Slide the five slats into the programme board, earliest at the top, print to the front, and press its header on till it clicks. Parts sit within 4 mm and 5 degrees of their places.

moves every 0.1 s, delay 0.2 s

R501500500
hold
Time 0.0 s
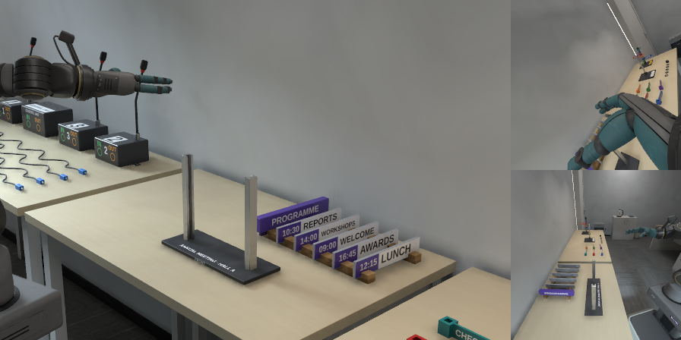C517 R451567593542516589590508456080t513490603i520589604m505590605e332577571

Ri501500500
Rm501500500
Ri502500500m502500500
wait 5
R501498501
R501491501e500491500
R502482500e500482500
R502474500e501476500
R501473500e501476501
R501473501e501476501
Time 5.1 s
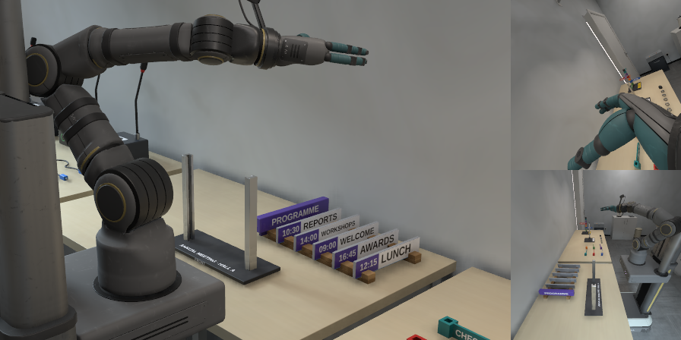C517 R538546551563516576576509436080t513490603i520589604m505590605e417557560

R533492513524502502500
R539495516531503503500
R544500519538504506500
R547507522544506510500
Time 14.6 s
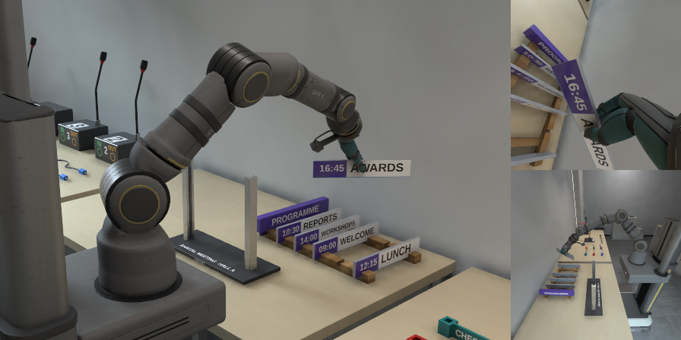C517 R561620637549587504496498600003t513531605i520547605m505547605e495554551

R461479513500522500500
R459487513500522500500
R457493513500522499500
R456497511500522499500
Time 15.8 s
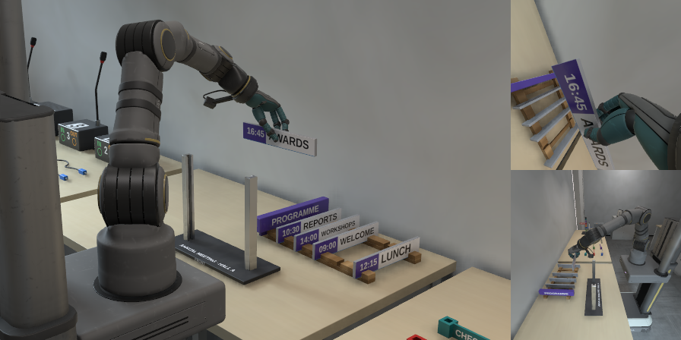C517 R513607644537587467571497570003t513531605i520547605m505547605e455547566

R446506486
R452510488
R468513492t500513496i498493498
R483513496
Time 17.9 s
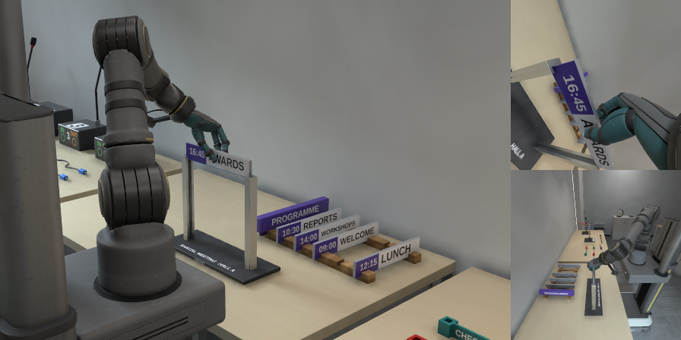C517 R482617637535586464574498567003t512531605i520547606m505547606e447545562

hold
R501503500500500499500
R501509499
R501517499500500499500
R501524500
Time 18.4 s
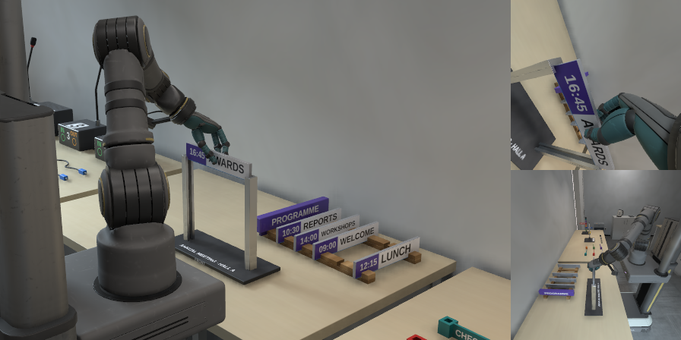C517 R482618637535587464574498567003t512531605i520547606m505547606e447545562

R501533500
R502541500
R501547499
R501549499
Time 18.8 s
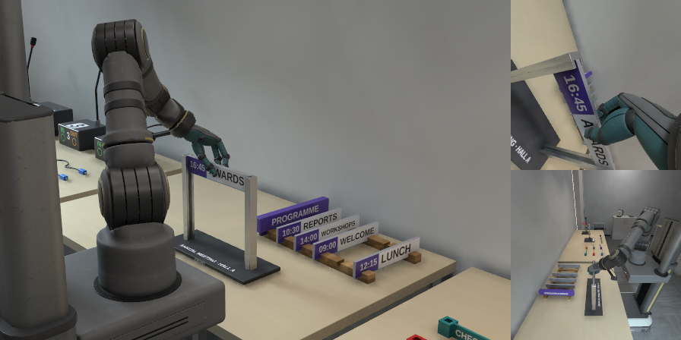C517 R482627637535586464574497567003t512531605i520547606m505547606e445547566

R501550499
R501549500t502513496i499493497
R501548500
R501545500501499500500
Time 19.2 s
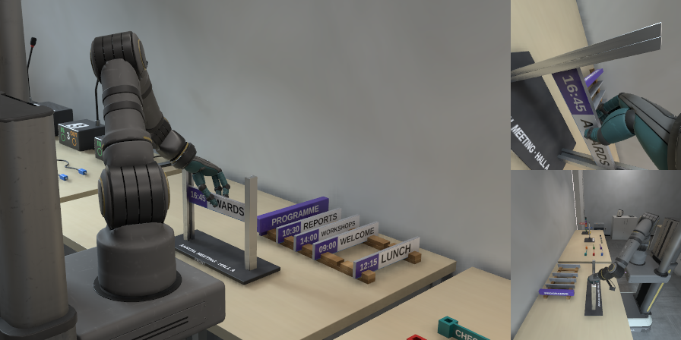C517 R482646637535586464574498567003t512531605i520547606m505547606e443554574

R501537499
R501528499
R501519500
R501512500t501510497i499495498m500495498
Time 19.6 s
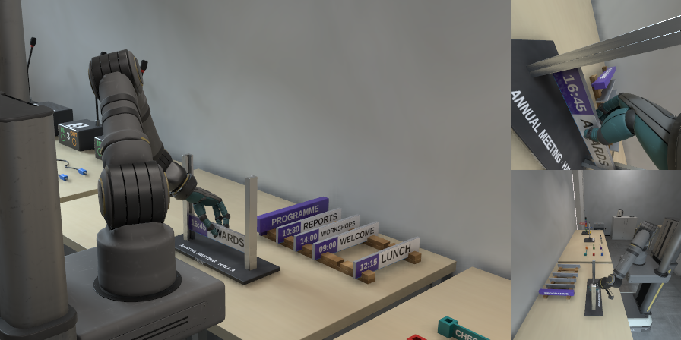C517 R482663637536586465574497568003t512531605i520546605m505547605e439564582

R501506500500500500500t500503499i500498499m500498499
R501503500t500499500i500501500m500501500
Rt500499500i500501500m500501500
R501501499t500499500i500502500m500502500
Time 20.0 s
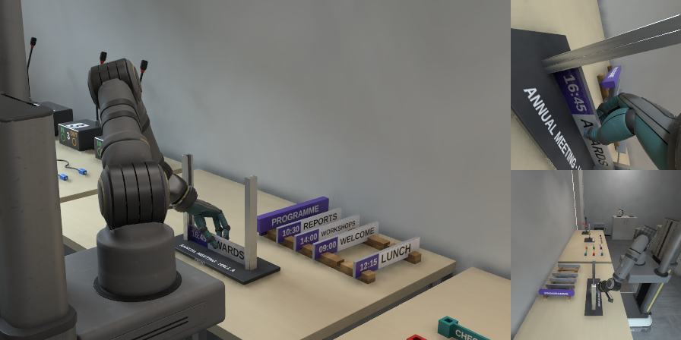C517 R482669637536586465574497568004t512530605i520547605m505547606e438567584

Rt500498500i500503500m500503500
Rt500495499i500505500m500505500
Rt501496499m500504500
R500498500t501499499i500501500m500501500
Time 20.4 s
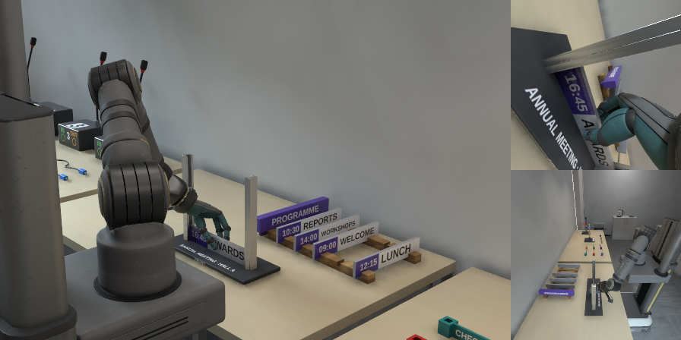C517 R482669637536586465574497568008t512528605i520549605m505549606e438568585

R500493500t501498500i500503500m500503500
R501485500
R502471500500498500500
R502459500500495500500
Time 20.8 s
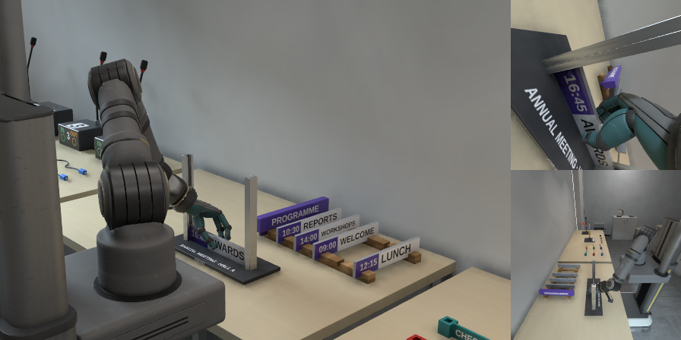C517 R482669637536586465574497568015t513525604i520552605m505553606e438567584

R504452502500488500500
R507453504500483501500
R513456507500480501500
R518461511500479500500
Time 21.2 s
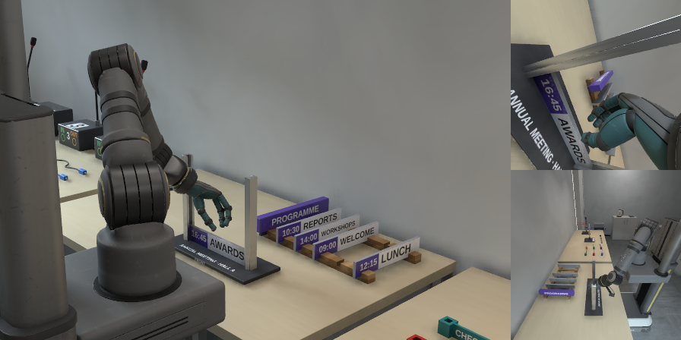C517 R483655638538586468569497573018t513524605i520555605m505555606e441558577

R523467515500479500500
R528474519500479500500
R533482522500479500500
R535489524500479500500
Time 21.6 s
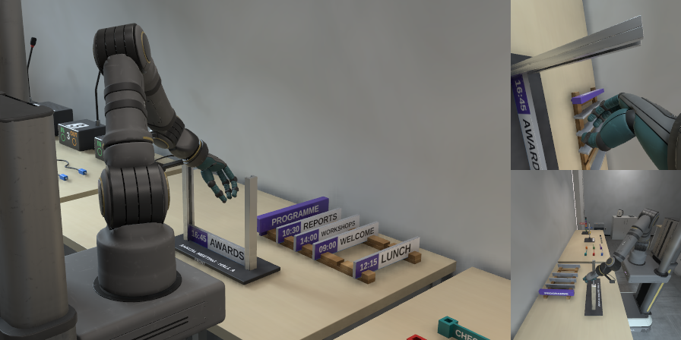C517 R489640642545587479546497588018t513524605i520555605m505555606e446548568

R537495523500479501500
R539499520500479501500
R542501516500479501500
R543501513500479500500
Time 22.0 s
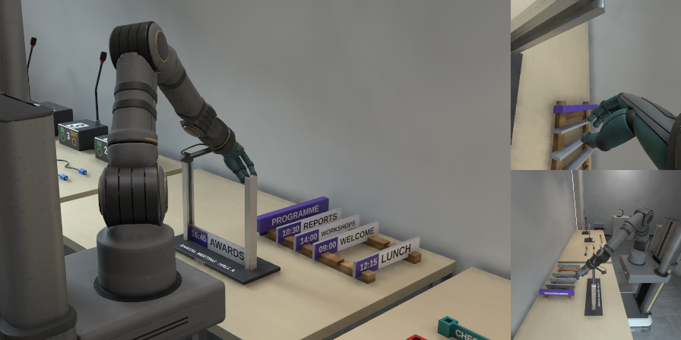C517 R500635650549587490524498597019t513524605i520555605m505555606e454548568

R543500509500480500500
R542500506500480501500e574518480
R543500504500480501500e579529472
R544499502501479501500e578542467
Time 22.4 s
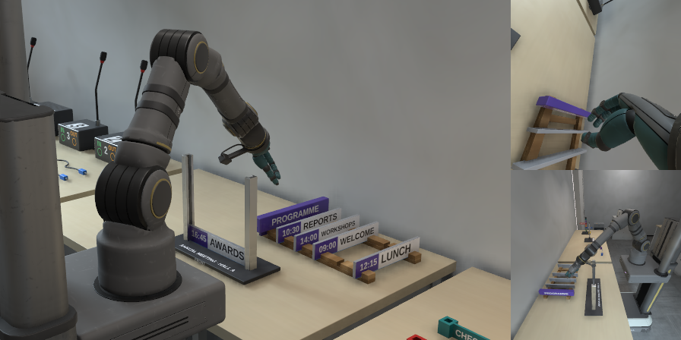C517 R517636657549587504493499600019t513524605i520555605m505555606e474551568

R546501500501479501500
R546505499501479501500
R540517498501478501500
R532528498501478500500
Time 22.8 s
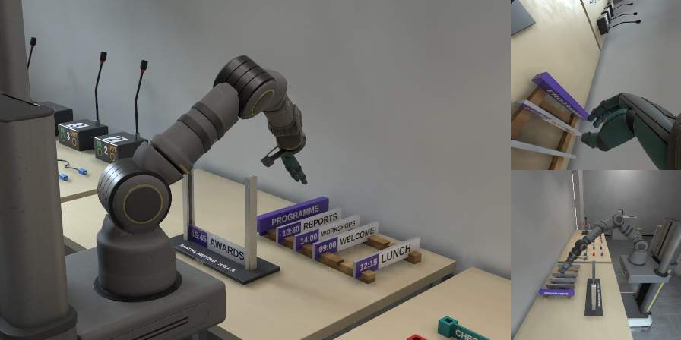C517 R533636659546587516468499595019t513524605i520555605m505555606e502565557

R521537498501480500500
R513541499500484500500
R506535500500489500500
R502525500
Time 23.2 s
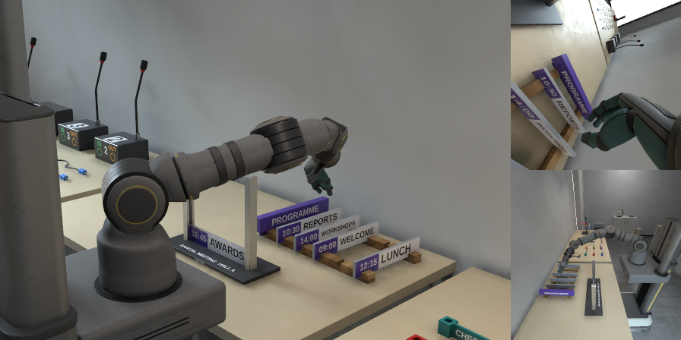C517 R546645658539588529443498582019t513524605i520555605m505555606e515589554

R500512500
hold
hold
hold
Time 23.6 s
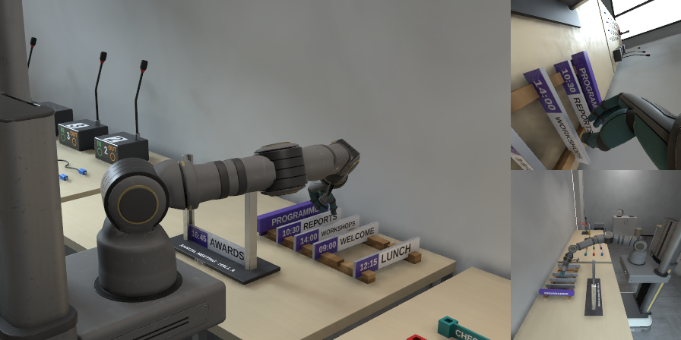C517 R548656659536588532436498577019t513524605i520555605m505555606e515599557

hold
hold
R499499500
hold
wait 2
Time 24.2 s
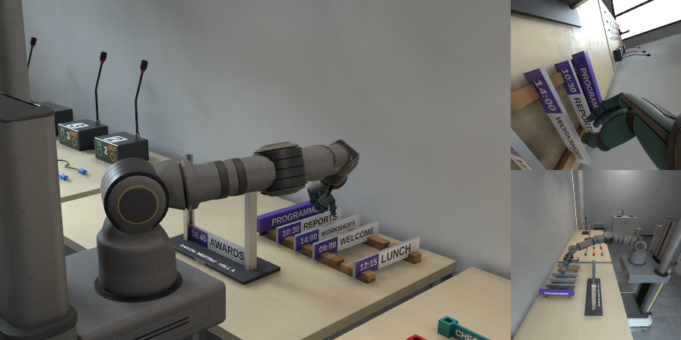C517 R547656659536588532436498577019t513524605i520555605m505555606e515599557

R500505499
R499513499
R499524499
R499532499500500499500t500504500i500497500m500496500
R500529499t500506500i500495500m500494500
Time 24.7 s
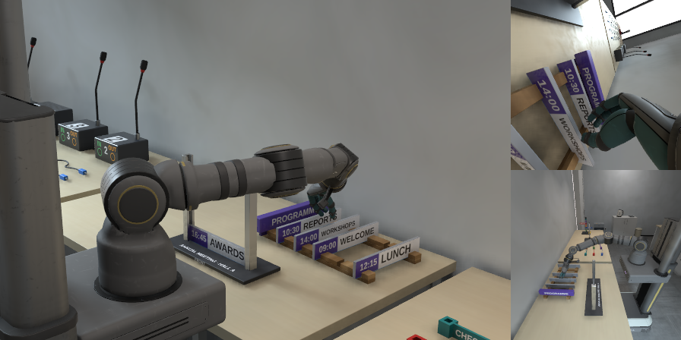C517 R547659659536588532436498577019t513524605i520555605m505555606e515600557

R500522499t500506500i500495500
R500511499t500506500i500495500m500494500
Rt500505500i500495500m500494500
Rt500500499i500494500m500494500
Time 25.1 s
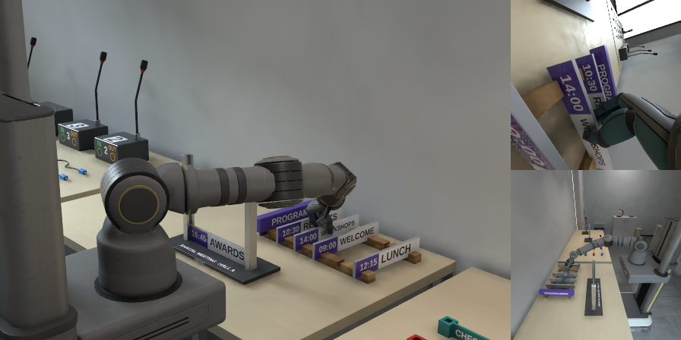C517 R547669658537587532436499577009t513529605i520550605m505550606e514605558

Ri500494500m500499499
Rt500506498i499498499m500497498
R501497500t501513497i499498498m500497498
R501491500t502517495i498497497m500494497
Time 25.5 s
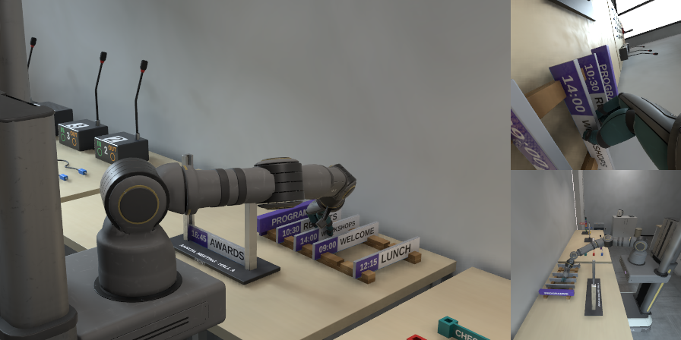C517 R547669658537587532436499577006t513527605i521545606m505546606e514606558

R500481500501503500500t502516495i498495497
R500470500501508500500m499492496
R500464500500513500500i499493498
R499462500500515500500i499493498
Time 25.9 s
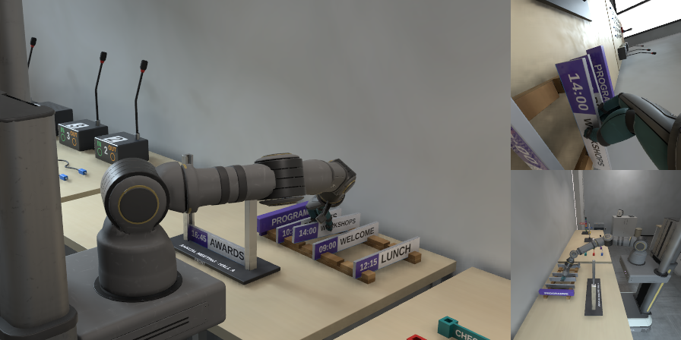C517 R547665658537587532438498578003t513531605i520547605m506547606e515604557

R499467500500513500500
R500475500501509500500
R500485500501505501500e498488497
Re500497498
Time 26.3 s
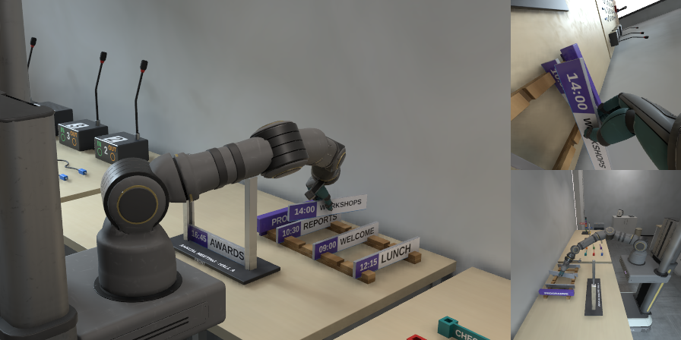C517 R547652658542587525452498588003t513531605i521547606m505547606e514589555

R500498499500501500500
hold
R500499500
R501498500
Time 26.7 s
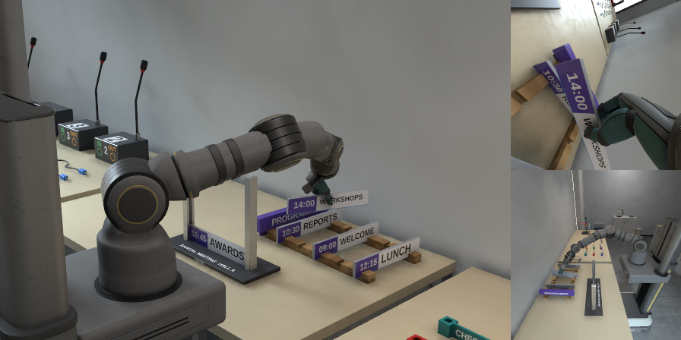C517 R547649658543587524455497589003t513531605i520547606m505547606e514586555

R500492500
R500484500500501500500
R498470499500506500500
R496458499500512500500
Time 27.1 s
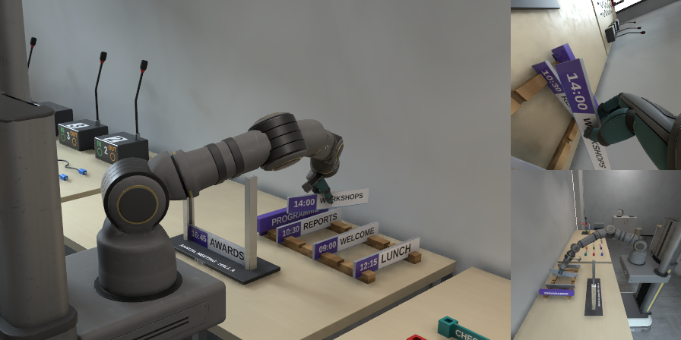C517 R547648658543587524455497589003t513531605i520547606m505547606e514586555

R493449498500518500500t500513496
R489447497499521500500
R484448496499522499500
R478450494499522499500e454453505
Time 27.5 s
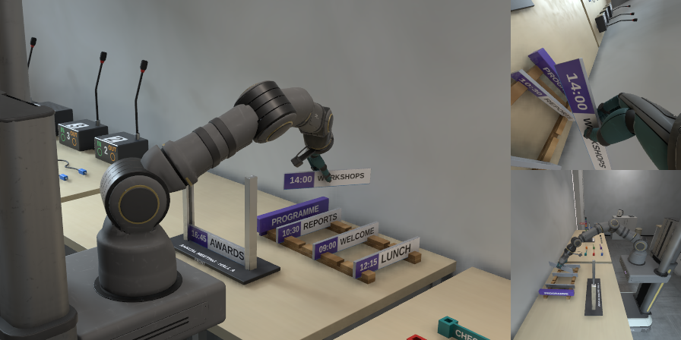C517 R545632658546587516471498596003t513531605i520547606m505547606e508573555

R470455491500522500500
R464461489500522500500
R458470487500523500500
R454478485500523500500
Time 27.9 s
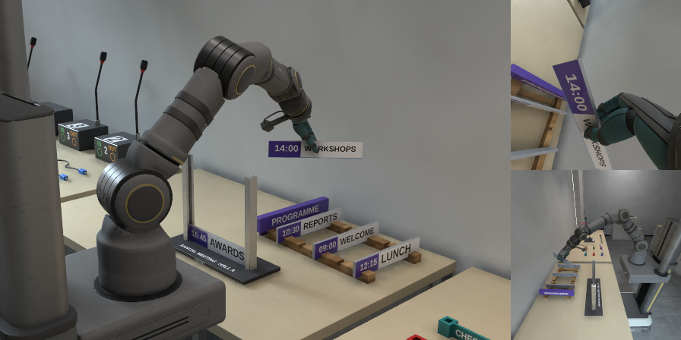C517 R538616655550587503496499600003t512531605i520547605m505547606e491554557

R451487484500523500500
R450494483499522500500
R449499484499522500500
R449500484499522500500
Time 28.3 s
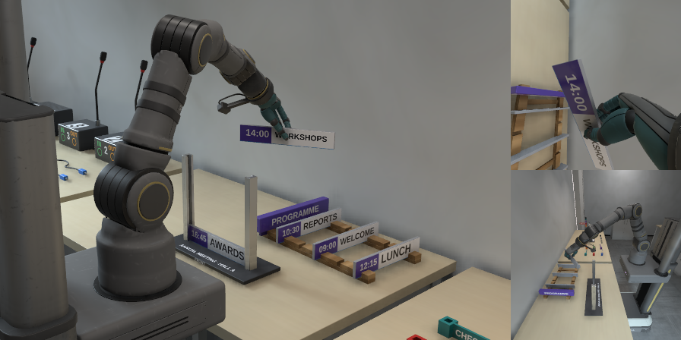C517 R521607650549587489525498597003t512531605i520547605m505547606e473544556

R448501484499523500500t501514495m500493497
R449502483499522500500
R451506484499520500500
R455511485499517500500
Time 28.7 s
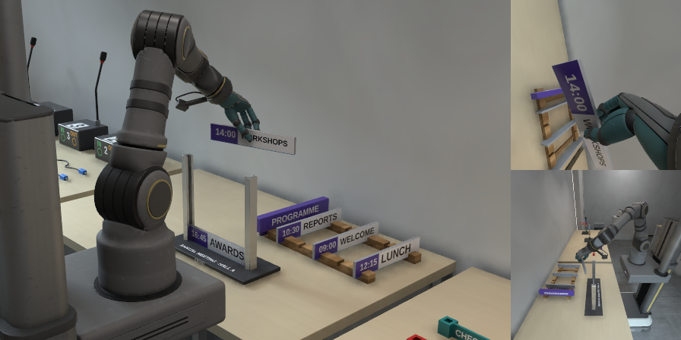C517 R498606642543587474555498584003t512531605i520547605m506547606e464542556

R468514490499511500500
R482514494499506500500
R493510497
hold
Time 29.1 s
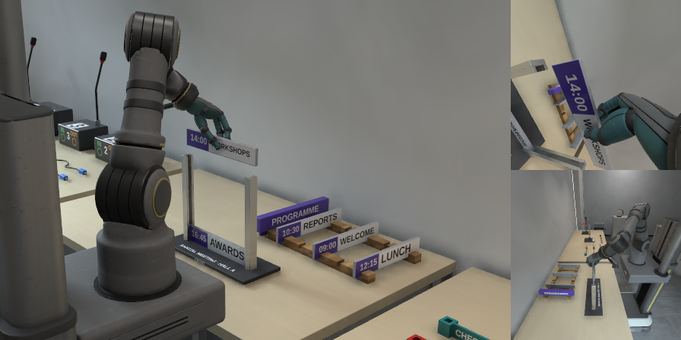C517 R483610637538586466570498572003t512531605i520547605m506547606e460543559

hold
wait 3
R502499500
R502500500
hold
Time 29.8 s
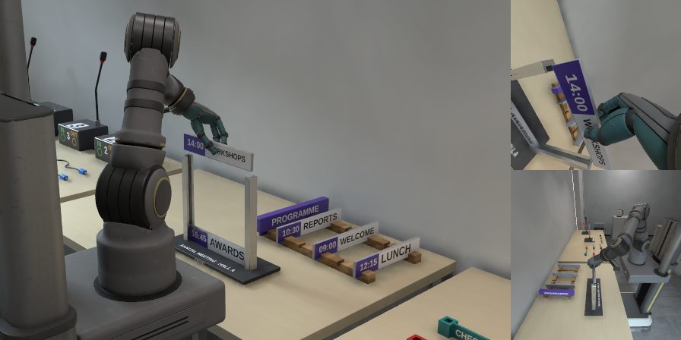C517 R482612637537586465571498571003t512531605i520547605m506547606e460543560

hold
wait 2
R502500499499501499500
R502500500498503497500
R501501500497504496500
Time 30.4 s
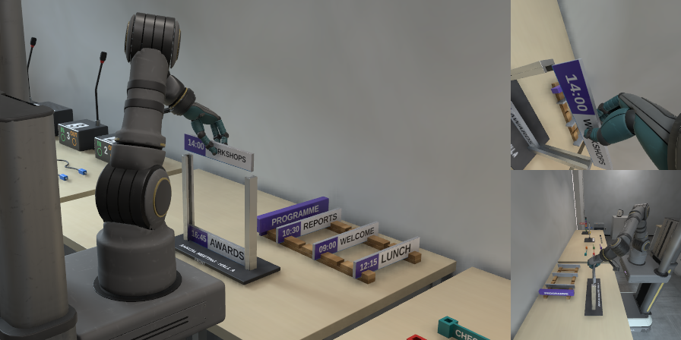C517 R482612637537586465571499571003t512531605i520547605m506547606e460544560

R501501501496503496500t502514495
R501502500
R501503500499501499500
R501504499
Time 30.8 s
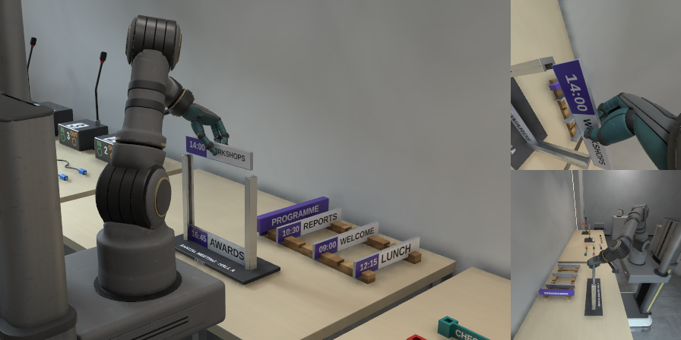C517 R482613637539584461573498568003t512531605i520547605m506547606e460545563

R501505500
R500506500
R500506500
R500506500e504502503
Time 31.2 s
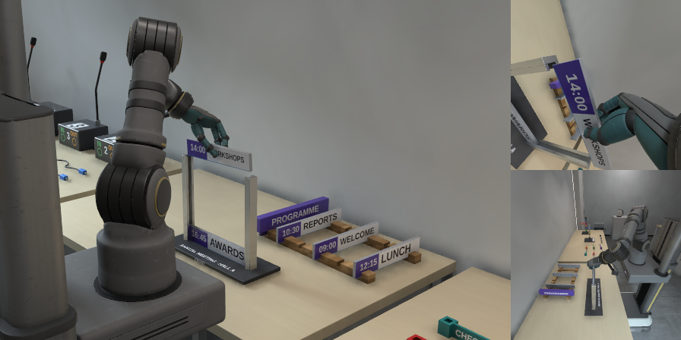C517 R482614637540582459574498567003t513531605i520547606m506547606e460546565

R501506500501500501500
R501505499
R501503499501500501500
hold
